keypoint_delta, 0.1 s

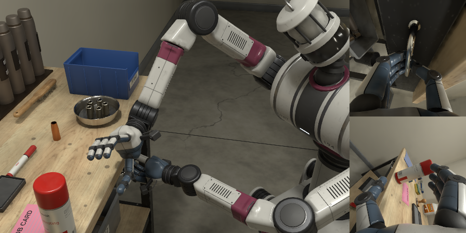R -155 612 700, -27 7 -96, -36 -93 4, 96, tips 0 -57 145, 23 56 147, 0 56 147, -23 56 147. L -153 810 967, -85 14 50, -14 -99 3, 0, tips 0 7 144, 23 1 142, 0 -6 146, -23 -9 147. Camera 861, 0 55 84, 100 0 0

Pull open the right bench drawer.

R498498497507501498485501505t500500500i500500500m500500500r500500500 L523501495499500501499500501t500477486i500504498m500513494r500515493
